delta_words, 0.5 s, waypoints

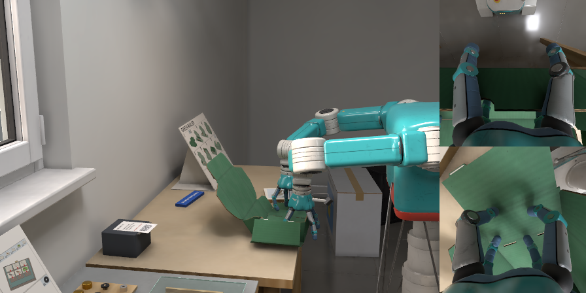R 244 638 1893, 1 100 0, 9 0 -100, 63, tips 0 -39 123, 40 0 124, 0 37 124, -40 0 124. L 258 649 1694, -2 100 0, 50 1 -86, 126, tips 0 72 123, 73 0 123, 0 -73 122, -74 0 123. Base. Camera 1410, 0 21 98, 100 1 0

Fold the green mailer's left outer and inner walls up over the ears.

R left 14 up 70 away 43 tipnear 4 cw 4 tipleft 1 open 63t500468500i533500499m500535499r468500499 L down 6 near 1 tipnear 1 tipright 1t500501500i499500500m500502501r503500501 B500500500
